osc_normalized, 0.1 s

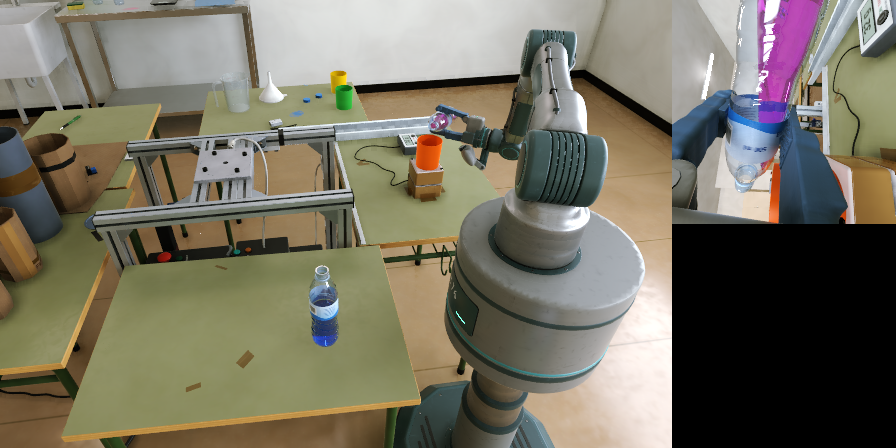R 10 -688 176, 82 -57 1, 14 19 -97, 56. Camera 494 631 863, -9 -78 -62, -99 13 -2

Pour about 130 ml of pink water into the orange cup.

[0.000, 0.000, 0.000, 0.000, 0.000, 0.000, -0.06]
